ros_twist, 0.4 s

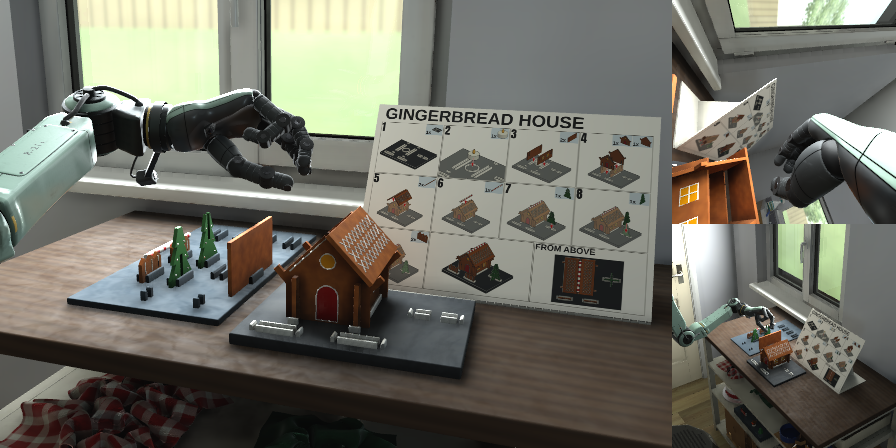R 592 -210 196, -12 -86 -51, 68 -44 59, 16, tips 19 38 148, 30 74 150, 8 73 150, -13 48 79. Base. Camera -195 -501 351, 93 27 -26, 28 -96 2

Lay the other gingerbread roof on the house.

twist: {linear: {x: -0.014, y: 0.028, z: 0.002}, angular: {x: -0.04, y: 0.33, z: 0.63}}
gripper: {position: 0.016}
thumb: {thumb_x: 0.000, thumb_y: 0.000, thumb_z: 0.000}
index: {index_x: 0.000, index_y: 0.000, index_z: 0.000}
middle: {middle_x: 0.000, middle_y: 0.000, middle_z: 0.000}
ring: {ring_x: 0.000, ring_y: 0.000, ring_z: 0.000}
cmd_vel: {linear: {x: 0.000, y: 0.000}, angular: {z: 0.000}}
